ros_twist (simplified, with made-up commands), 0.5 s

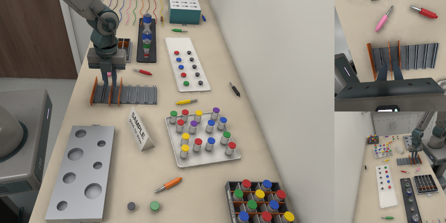R 391 155 55, 0 1 -100, 98 -18 0, 16. Camera 403 -495 587, 20 66 -72, 97 -22 7

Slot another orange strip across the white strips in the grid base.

twist: {linear: {x: 0.003, y: -0.001, z: -0.050}, angular: {x: 0.00, y: 0.00, z: 0.00}}
gripper: {position: 0.016}
